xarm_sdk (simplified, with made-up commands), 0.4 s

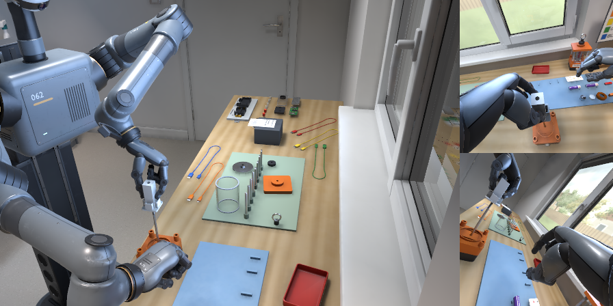R 694 -183 177, 4 49 -87, 8 86 50, 18, tips 17 23 123, 26 70 125, 6 44 75, -13 40 67. L 513 -57 238, 18 -39 -90, -81 -58 9, 8, tips 17 -30 123, 25 -64 124, 6 -44 64, -14 -42 57. Base. Camera 1133 -595 797, -50 71 -49, 83 56 -3
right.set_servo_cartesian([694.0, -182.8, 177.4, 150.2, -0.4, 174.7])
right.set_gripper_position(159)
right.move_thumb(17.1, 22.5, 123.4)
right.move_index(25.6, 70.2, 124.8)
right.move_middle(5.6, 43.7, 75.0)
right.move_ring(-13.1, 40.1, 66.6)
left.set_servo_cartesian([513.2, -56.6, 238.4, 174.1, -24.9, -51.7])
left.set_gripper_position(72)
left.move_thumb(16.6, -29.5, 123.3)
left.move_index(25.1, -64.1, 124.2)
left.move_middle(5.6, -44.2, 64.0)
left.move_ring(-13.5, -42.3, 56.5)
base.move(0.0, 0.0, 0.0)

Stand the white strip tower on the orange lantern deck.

right.set_servo_cartesian([693.8, -182.8, 177.6, 150.2, -0.4, 174.7])
right.set_gripper_position(158)
right.move_thumb(17.1, 22.7, 123.4)
right.move_index(25.6, 70.4, 124.8)
right.move_middle(5.6, 43.7, 75.6)
right.move_ring(-13.1, 40.1, 67.1)
left.set_servo_cartesian([513.5, -56.9, 228.8, 174.1, -24.9, -51.8])
left.set_gripper_position(0)
left.move_thumb(18.9, -39.6, 121.0)
left.move_index(24.1, -54.4, 121.3)
left.move_middle(5.6, -44.3, 63.9)
left.move_ring(-13.3, -41.5, 56.9)
base.move(0.1, 0.0, 0.0)
